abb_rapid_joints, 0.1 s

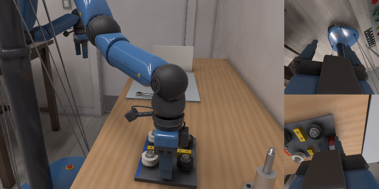R joints 93 38 47 0 -85 -46, 54 -780 34, 0 -1 -100, -72 -69 0, 22. L joints 10 -24 134 0 -110 -10, 276 252 86, 0 0 -100, 0 -100 0, 94. Torso joints 777. Base. Camera -268 -1132 427, 54 75 -38, 81 -58 0
T_ROB_R: MoveAbsJ [92.7,38.1,47.2,0.1,-85.2,-46.3], vmax, fine, tool0;
T_ROB_R: g_MoveTo 21.7;
T_ROB_L: MoveAbsJ [9.9,-23.6,134.1,0.0,-110.5,-9.9], vmax, fine, tool0;
T_ROB_L: g_MoveTo 94.0;
Set_torso [776.9];
Set_base [0.0,0.0,0.0];

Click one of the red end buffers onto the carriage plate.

T_ROB_R: MoveAbsJ [92.6,39.3,43.1,0.1,-82.6,-46.3], vmax, fine, tool0;
T_ROB_R: g_MoveTo 0.0;
T_ROB_L: MoveAbsJ [8.9,-23.6,134.4,-0.2,-110.8,-9.0], vmax, fine, tool0;
Set_base [-0.1,-0.2,0.0];
